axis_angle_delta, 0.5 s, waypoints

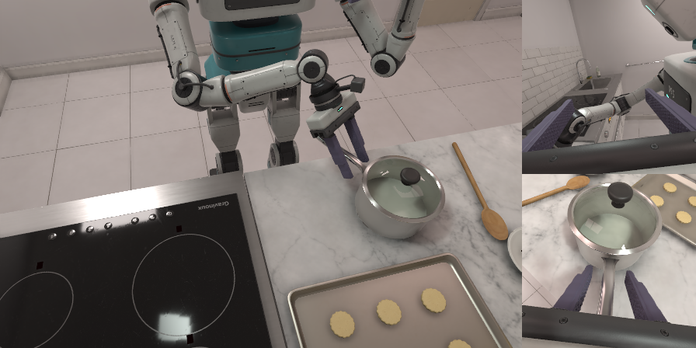R 569 131 69, 54 35 -77, 55 -84 0, 58. L 278 130 363, 22 -97 -7, -97 -22 -3, 128. Camera 982 -211 699, -57 14 -81, 23 97 1

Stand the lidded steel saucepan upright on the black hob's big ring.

right position: 1.7 1.1 -3.7; rotation: 0.74 -0.06 -0.67 0.1
left position: 0.0 0.0 0.0
